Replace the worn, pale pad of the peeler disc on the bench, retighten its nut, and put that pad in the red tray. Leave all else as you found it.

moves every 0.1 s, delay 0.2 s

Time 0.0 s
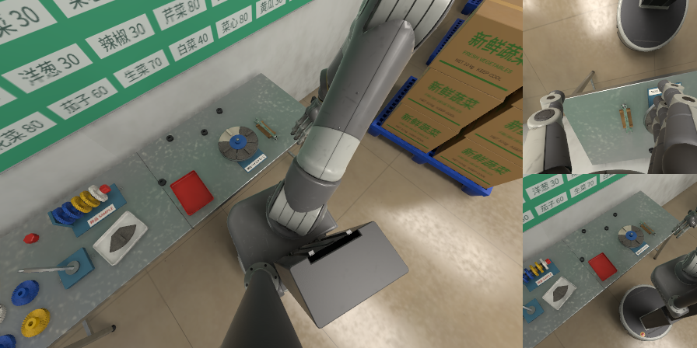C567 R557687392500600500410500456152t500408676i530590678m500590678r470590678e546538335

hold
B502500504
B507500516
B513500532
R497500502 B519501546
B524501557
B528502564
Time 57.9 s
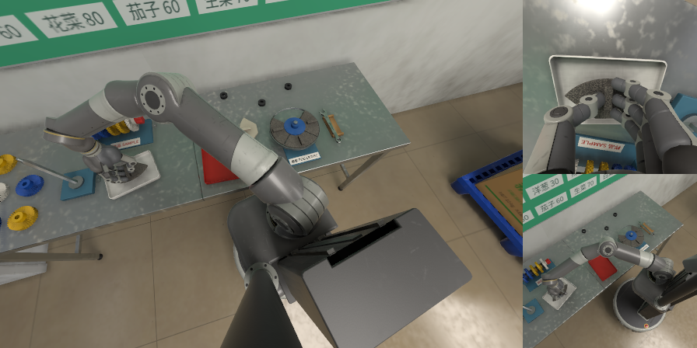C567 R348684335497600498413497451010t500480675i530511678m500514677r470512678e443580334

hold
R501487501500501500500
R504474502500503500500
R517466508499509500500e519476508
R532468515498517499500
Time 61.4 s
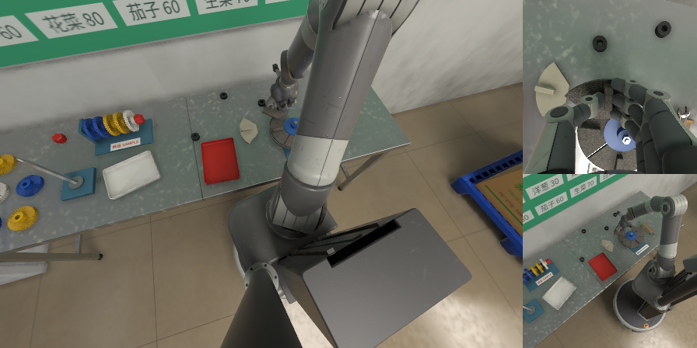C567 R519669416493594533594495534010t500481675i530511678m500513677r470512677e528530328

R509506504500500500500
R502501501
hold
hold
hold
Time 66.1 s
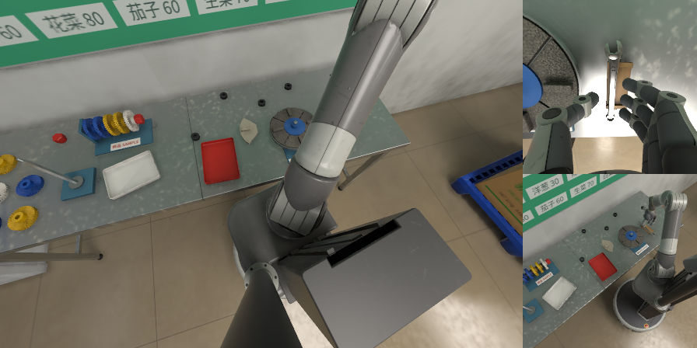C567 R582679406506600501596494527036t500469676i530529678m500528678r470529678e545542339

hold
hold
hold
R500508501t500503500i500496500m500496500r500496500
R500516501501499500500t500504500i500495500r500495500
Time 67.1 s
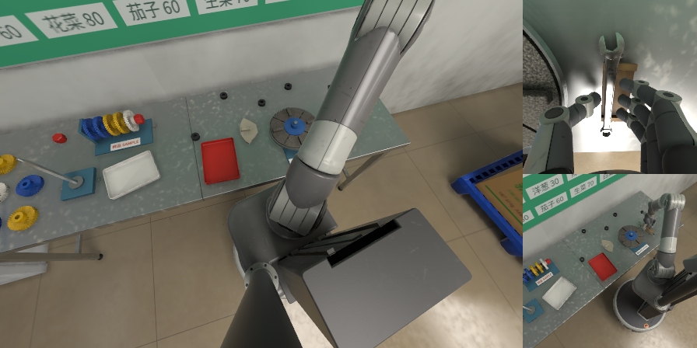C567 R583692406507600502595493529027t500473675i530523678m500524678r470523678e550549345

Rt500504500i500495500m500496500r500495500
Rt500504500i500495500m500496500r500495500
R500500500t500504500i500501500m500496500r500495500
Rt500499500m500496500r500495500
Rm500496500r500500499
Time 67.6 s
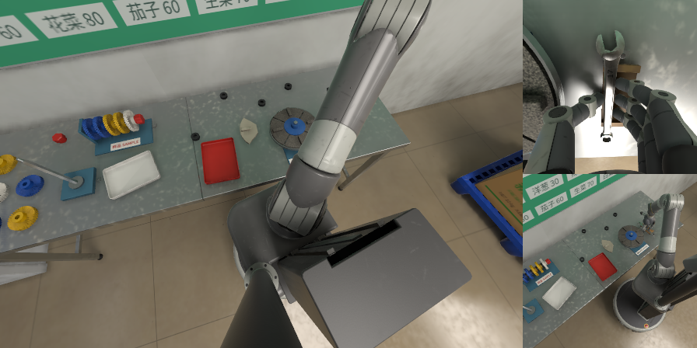C567 R583694406507600502595493529017t500478676i530517678m500518678r470516678e551551346

Rt500505498i500496499m500498499r500497498
Rt500518493i500489496m500493497r500492496
Rt500528487i500484494m500488494r500486494
Rt500530486i500484494m500486494r500484494
hold
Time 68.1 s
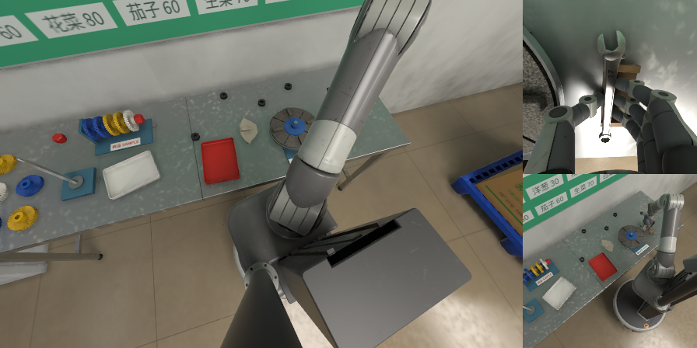C567 R583694406507600502595493529013t500479675i530517678m500515678r470514677e551551346

R500498500t500528487m500485494r500483494
R500491500i500484494r500483493
R500484500
R500482500
R500485500
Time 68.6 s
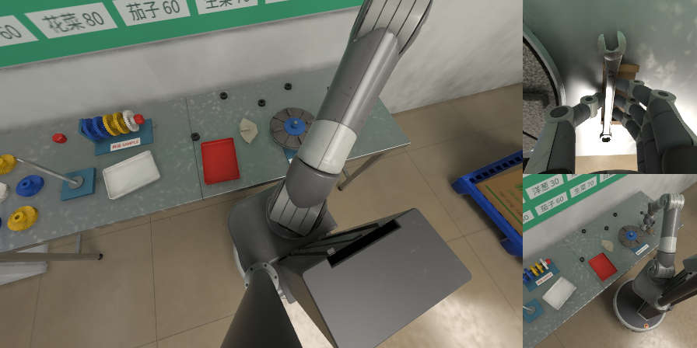C567 R583692406507600502595493529011t500481675i530517678m500515677r470514678e550550345

R500490500
hold
hold
hold
R500488500
R499474500500498500500
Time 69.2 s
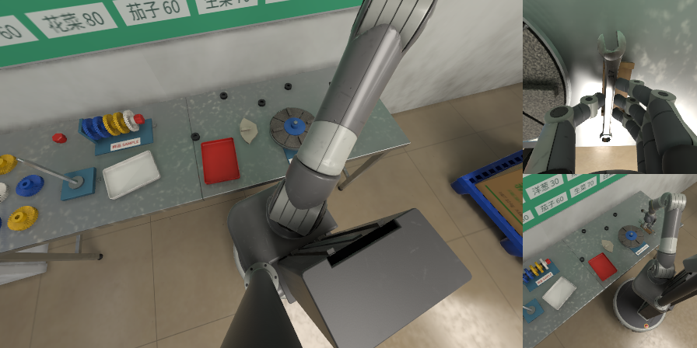C567 R583687406507600502595493529011t500481675i530517678m500515677r470514678e549546343

R495459501501492500500
R488453502500483500500
R480463505499470500500
R473481507499460499500e500490486
R470493507499455499500
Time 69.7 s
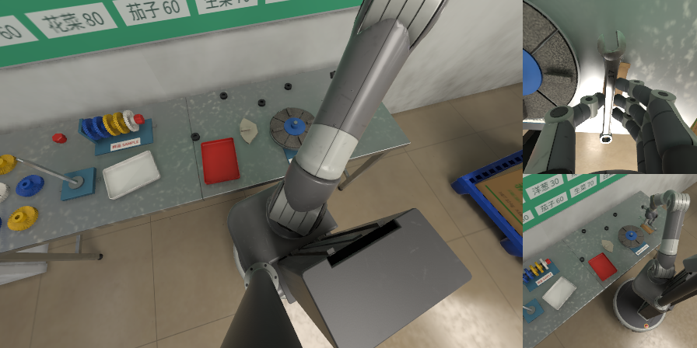C567 R581671406507600503591493542011t500481675i530517678m500515677r470514678e545538335

R470498506499454499500
R469499507500455499500
R469500507500455500500
R471499507500455500500
R471500506500455500500
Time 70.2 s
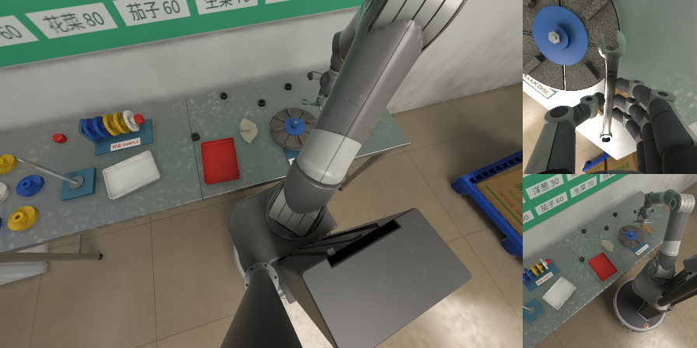C567 R565666410505600507530492595011t500481675i530517678m500515677r470514678e546535330

R470500507501455500500
R470500507501455500500e511505500
R471499507501455500500e512507502
R471500507501455500500e511508504
R470500507501455500500e510508506
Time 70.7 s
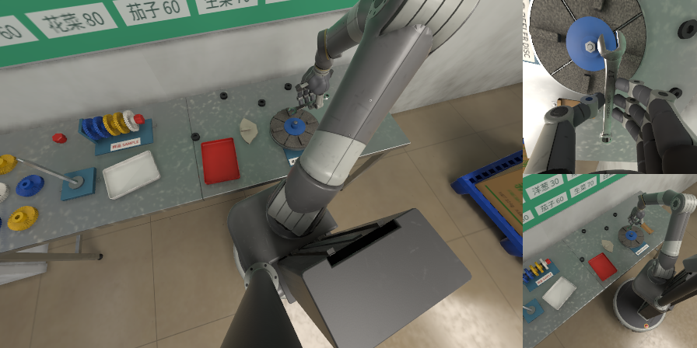C567 R548666414498600509447491584011t500481675i530517678m500515677r470514678e549536330

R470500507501455500500e511510508
R471499508501455500500e511512509
R470500507501455501500
R470502507501455501500
R473504507501459501500
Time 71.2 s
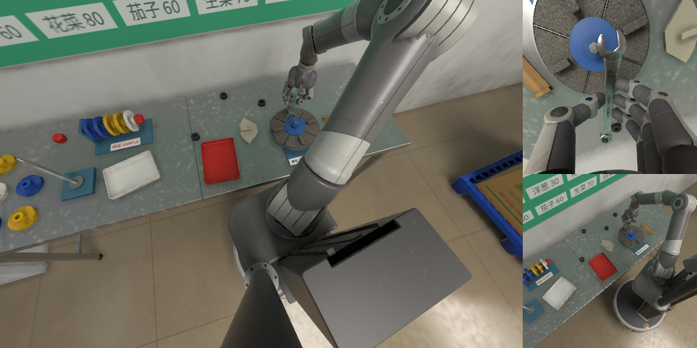C567 R532666418492599506401491514011t500481675i530517678m500515677r470514678e555542333

R481513505501471501500
R489520502501484501500
R497516499500494500500
R502507498500499500500t500527487r500482492
R502501498
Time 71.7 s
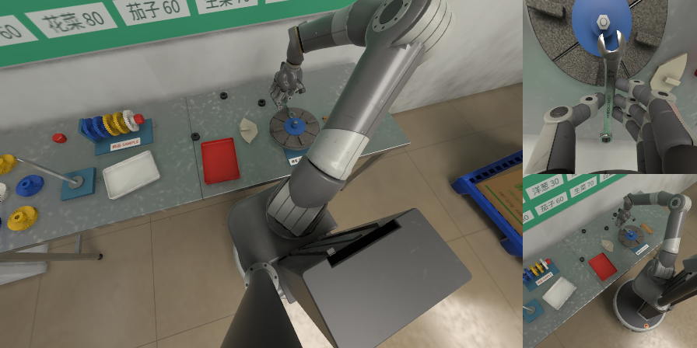C567 R520671421488599501413490453011t500481675i530517678m500515677r470514678e558550341

R502500498
R501500499500500500500
hold
hold
R500504499500499500500
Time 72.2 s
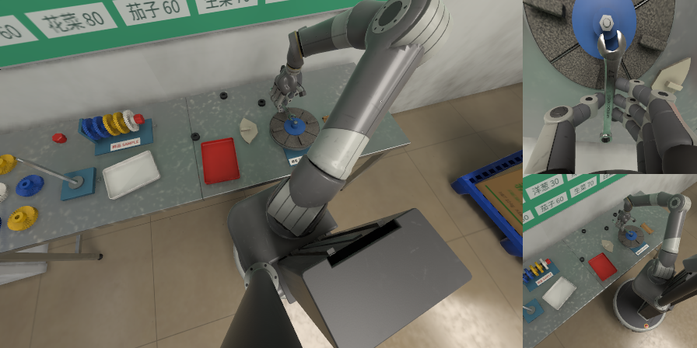C567 R520673420488599501413490452011t500481675i530517678m500515677r470514678e559551342

R500509499
R501508498500499500500
R503504497
R502500497
R499499497500499500500
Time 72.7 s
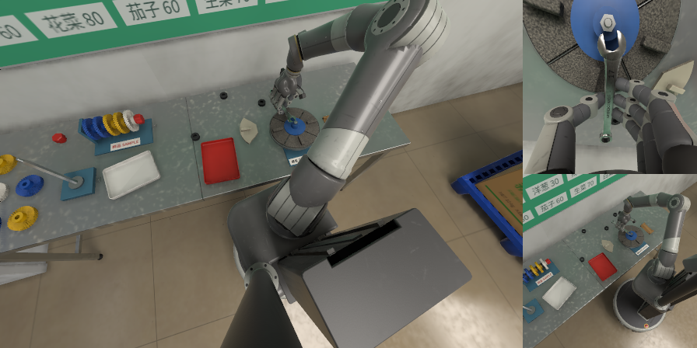C567 R521676419488599501414490450011t500481675i530517678m500515677r470514678e559552343

R494499494500493500500
R490500491500486500500
R489500490500483500500
R491500490500484500500
R497499493500491500500
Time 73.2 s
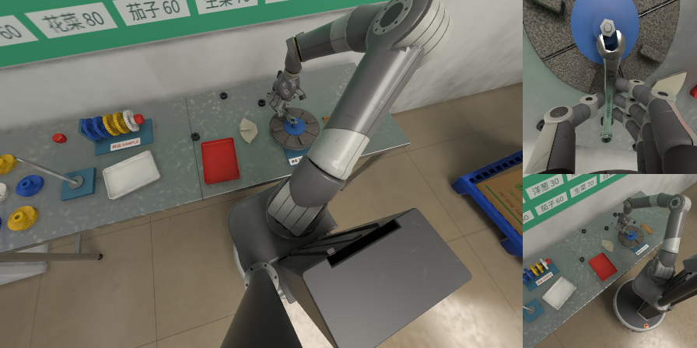C567 R518676416488599499422490438011t500480675i530516678m500515677r470514678e559552342

R502499496
R503499498
hold
hold
hold
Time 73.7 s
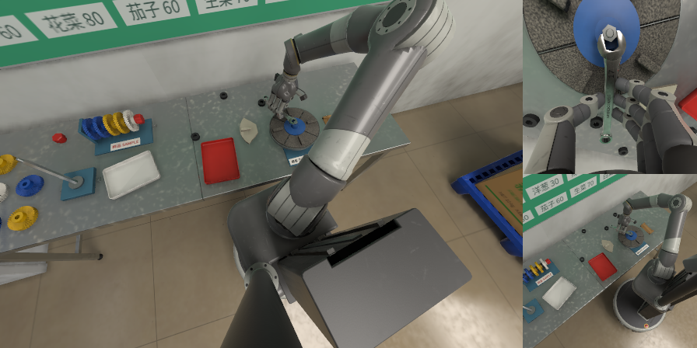C567 R517676413488599498430490430011t500480675i530516678m500515677r470514678e560551341

R504500498
R509500497500502500500
R514499503500512500500
R518499511500525500500t500526488i500483493e502499498
R524500513500535500500e501498497
R529500512500540500500e499495496
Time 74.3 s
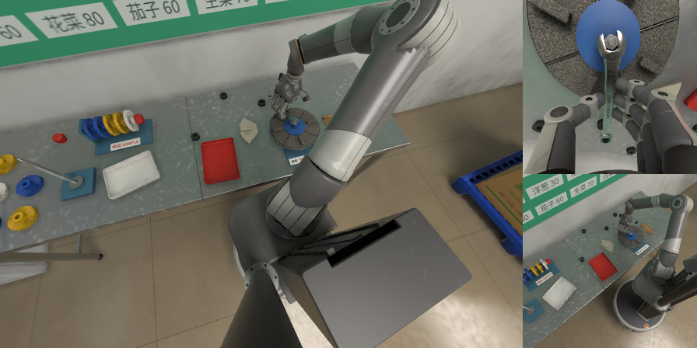C567 R522676414488599499421490440011t500481675i530517678m500515677r470514678e561551340

R531499508500541500500e497492494
R531499504500541500500e495491493
R532499498500542499500e494489491
R532499493500542499500e492487490
R530499488500541500500
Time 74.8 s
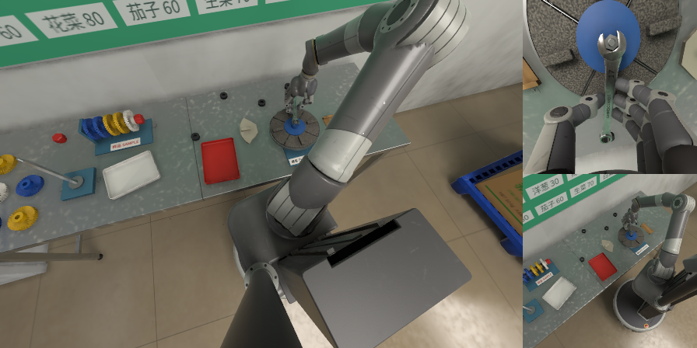C567 R538677419490599508401490511012t500480675i530517678m500515677r470514678e560548337

R527499484500541500500
R524499479500542499500
R521500476500541499500
R516500472500541500500
R512499470500542500500
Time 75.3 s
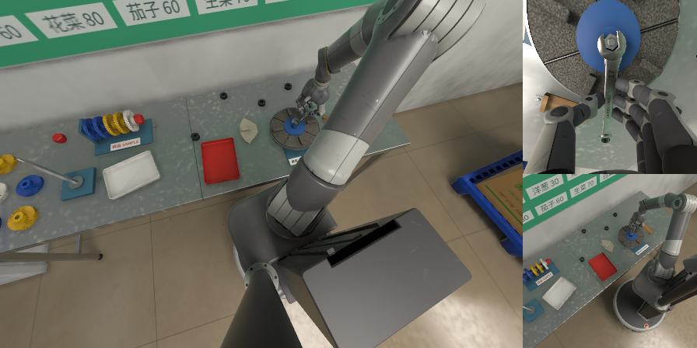C567 R553677410499599512440490579012t500480675i530516678m500515677r470514678e554540332

R507499469500542500500
R502500468499541499500
R496500468499542500500
R491499469500542500500
R487499471500542500500
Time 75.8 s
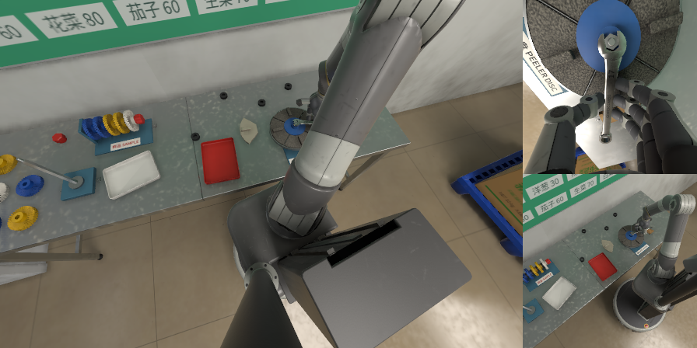C567 R558677393508599509515490598012t500480675i530516678m500515677r470514678e542532327

R482500473499542500500
R478500477499542500500e479495497
R475500481500542500500e481496497
R472499485500542500500e481498499
R469500489499542500500
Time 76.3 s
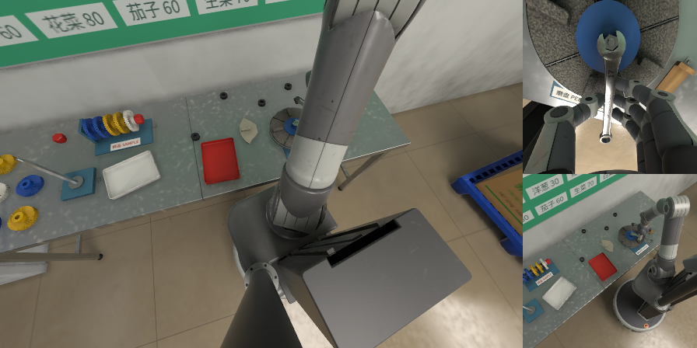C567 R549677379512599501581490557012t500480675i530516678m500515677r470514678e528527323

R468500495499542500500
R468500499500542500500
R469500505500542500500
R469500510500542500500
R471500515500542500500
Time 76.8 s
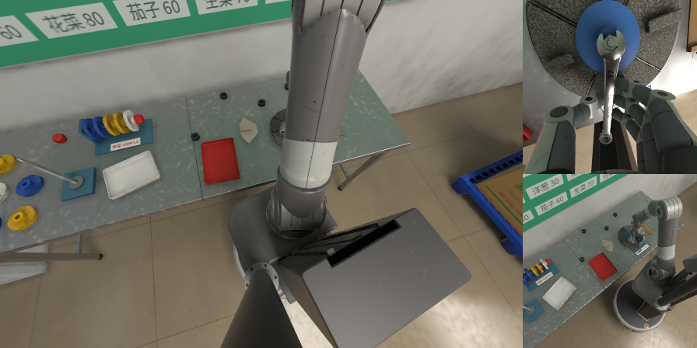C567 R532677375509599492598489481012t500480675i530516678m500515677r470514678e517527324

R474499519500541500500
R478499523500542501500e491509513
R482500526501542501500e493510514
R486500529501541500500e492510515
R491500531500542500500
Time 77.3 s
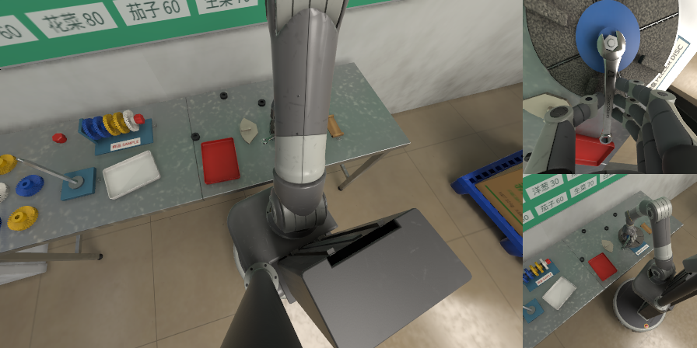C567 R517677384500599487554489416012t500480675i530516678m500515677r470514678e509531331

R496500532500542500500
R501500532501541500500
R506500530501540500500e487513514
R510500528501538500500e478516513
R509499521501529500500e476515510
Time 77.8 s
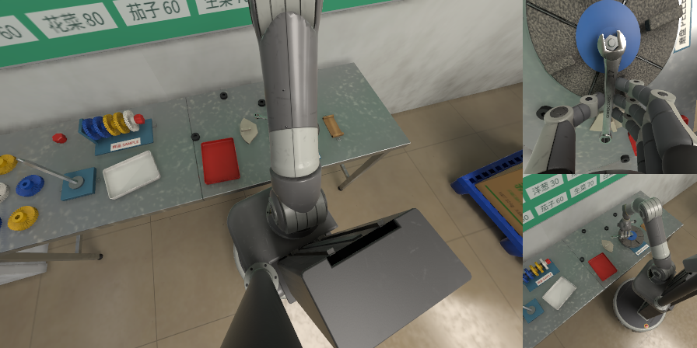C567 R514677401491599491477489403011t500480675i530516678m500515677r470514677e504537339

R507499513501518500500e482511507
R504499506501509500500
hold
hold
hold
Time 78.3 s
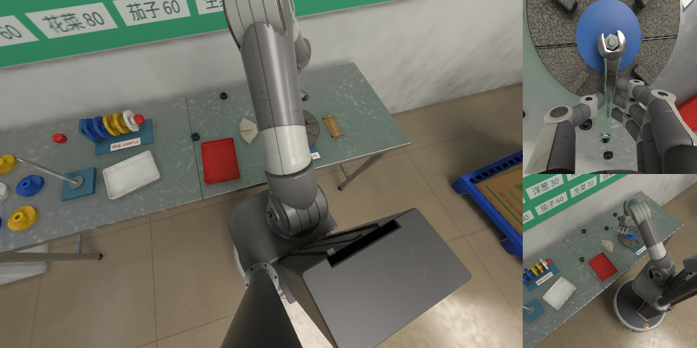C567 R518677410488599496441490420011t500480675i530516678m500515677r470514677e495544344

R498500500500498500500
R495500500500497500500e492503500
R490499502e484506500
R485498503500496499500e480507499
R481495492500485500500e484499491
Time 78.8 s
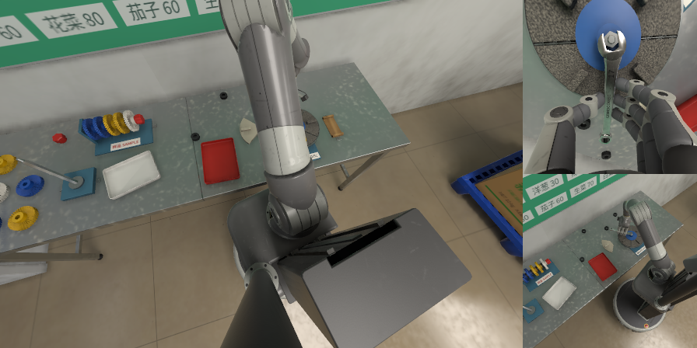C567 R516677410489599496443490418012t500480675i530516678m500515677r470514677e493544344

R480493477500472500500
R486494464500462500500
R493497457500456500500
R502500455499455500500
R509500456499455500500
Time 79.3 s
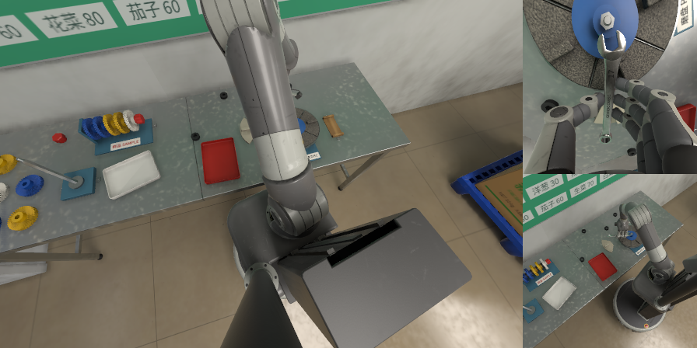C567 R508675399492599492486491401012t500480675i530516678m500515677r470514677e488540337

R517499459499455500500
R524499462499454500500
R530499467499454500500
R536499472500455499500
R540500479500455499500
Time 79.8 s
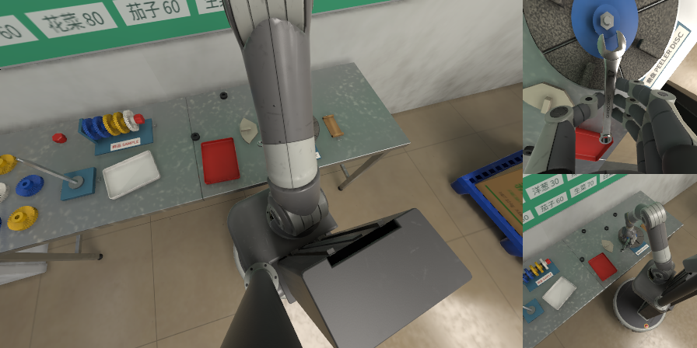C567 R516675376502599488567490427012t500480675i530516678m500515677r470514677e497530325

R543500486499454500500
R544500495499455500500t500526488m500486494r500482491
R545499502500455499500
R542499509500456499500
R538499515499458500500
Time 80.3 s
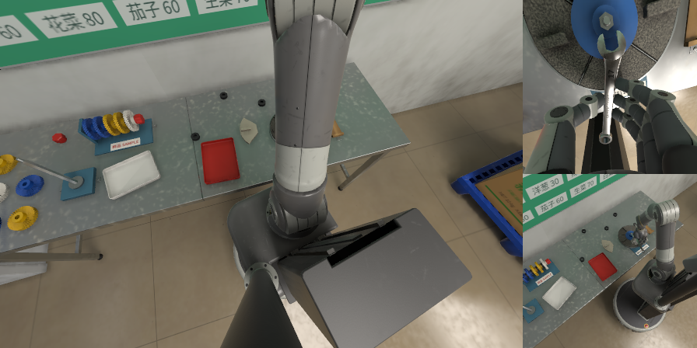C567 R539675368510599494599490504012t500480675i530516678m500515677r470513677e510525320

R535500522499458500500
R533500527500457499500
R528499533501456500500
R522499537500455500500e531508511
R516499542500455500500e531510512
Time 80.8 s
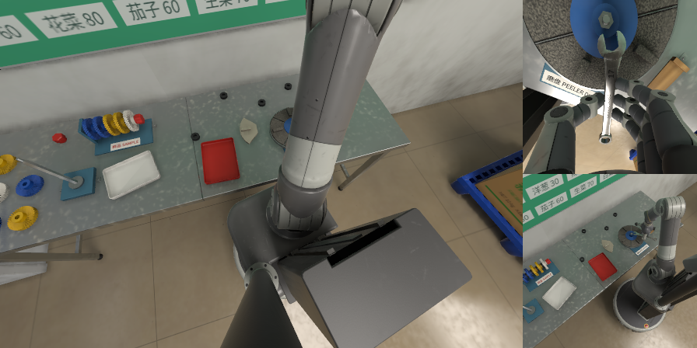C567 R559675380512599503564490576012t500480675i530516678m500515677r470513677e522527324

R509500544501455500500
R500500544501454500500
R492499544501454500500
R484499543501454500500
R478500539500455500500
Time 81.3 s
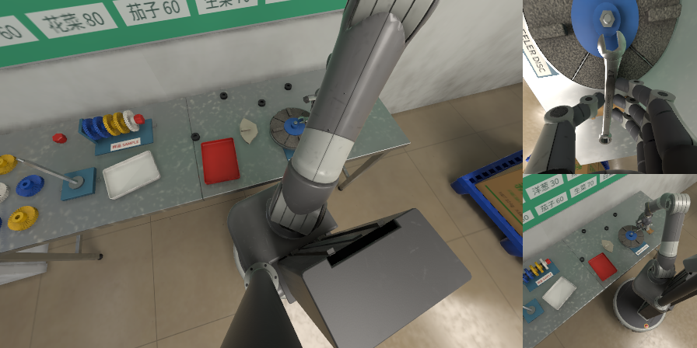C567 R564675403505599510483491598012t500480675i530516678m500515677r470513677e538533331

R471499534500454500500
R466499529501454501500
R461499522501455501500
R458500516501455500500
R455500508501454500500
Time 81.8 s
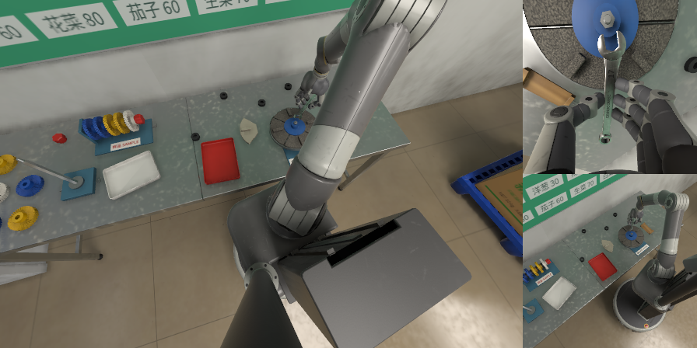C567 R549675422495599510414490550012t500480675i530516678m500515677r470513677e547542339

R455500500500455500500
R457499492500456500500
R458499485500456501500i500482492r500482492
R465500482500462501500
R475502483500471500500
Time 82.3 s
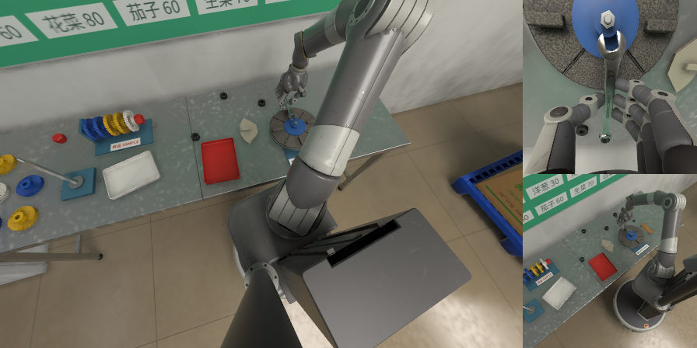C567 R524675423489599503406491467012t500480675i530516678m500515677r470513677e548547343

R487503489500483500500
R497503494
R502503497
R503501499
hold
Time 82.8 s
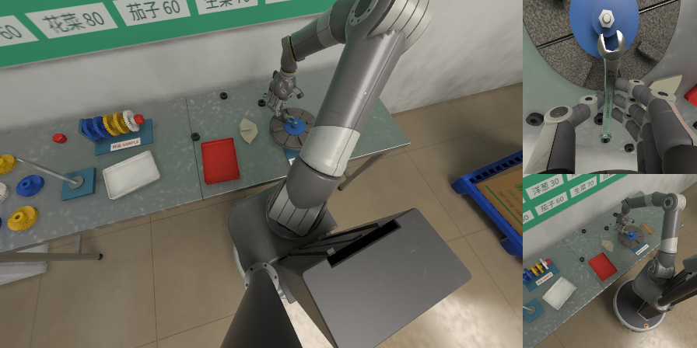C567 R515676416488599499425490435012t500480675i530516678m500515677r470513677e548547344

hold
R500500500
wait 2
R502500499
R505500499501502499500
R504500498501502498500
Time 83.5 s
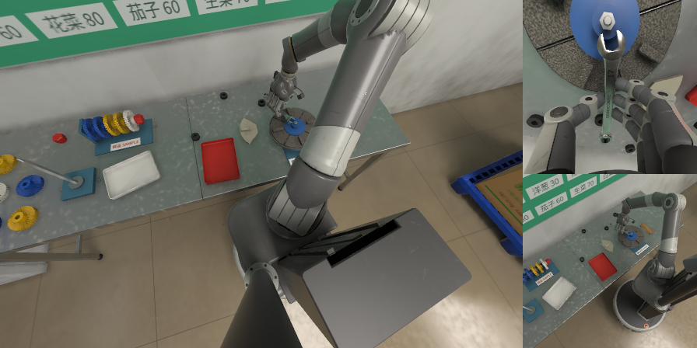C567 R516677416488599499425490435012t500480675i530516678m500515677r470513677e548547344

R500499496
R496499494501495500500
R493500491500488500500
R491500488500484500500
R491500488500483500500
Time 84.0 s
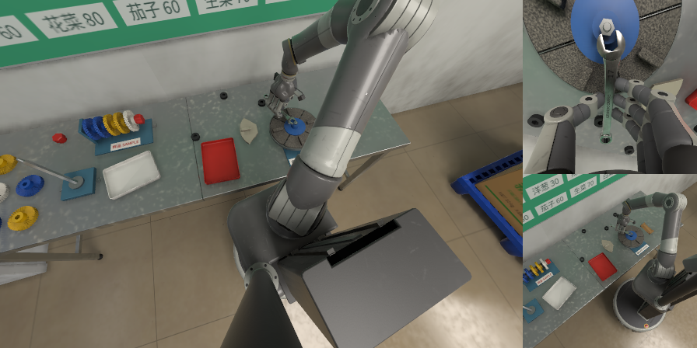C567 R516677414490599500427492432012t500480675i530516677m500515677r470514677e548545342

R496499491500488500500
R503499496
R505499499
hold
hold
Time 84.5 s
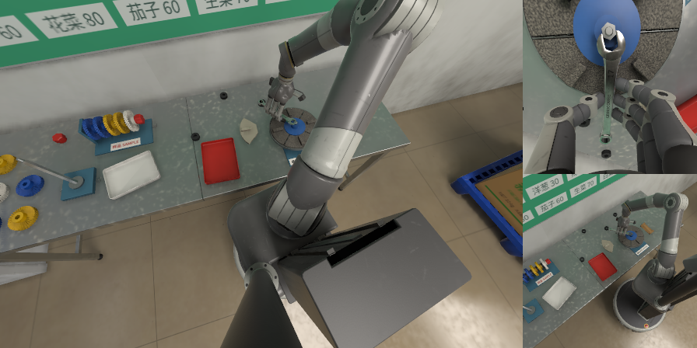C567 R515677410490599498442492419012t500480675i530516677m500515677r470513677e549545341

R504500499
R509500499500502500500
R513499505500512500500
R516499513500524500500
R521500517500534500500
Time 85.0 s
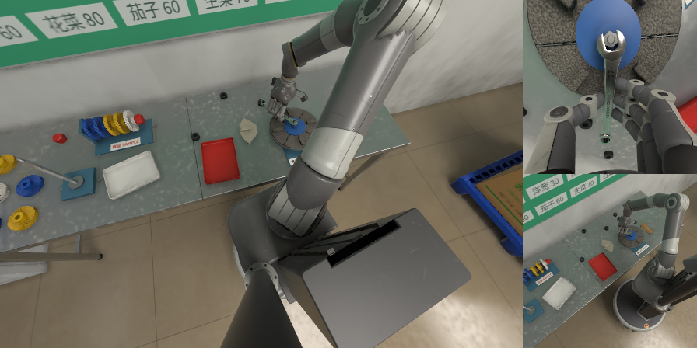C567 R517677410490599498439492421012t500480675i530516677m500515677r470513677e550544340

R526500517500540500500
R529499513500541500500
R531499509500541500500
R531499504500541499500
R531500499500541499500
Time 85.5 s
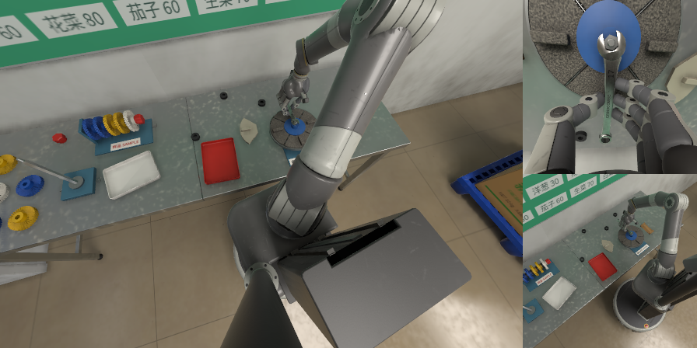C567 R531677418491599505403492479012t500480675i530516677m500515677r470513677e549544340

R531500494500541500500
R530499489500541500500
R528499484500541499500
R525499480500541499500e491490490
R521500476500541500500e490490490
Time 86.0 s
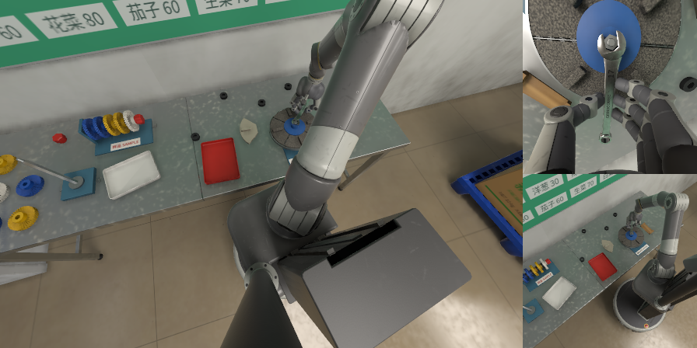C567 R548677415497599510417492555012t500480675i530516677m500515677r470513677e545541338

R518500472500541500500
R512499471500541499500
R508499469499541499500
R503500468499541500500
R498500468500542500500
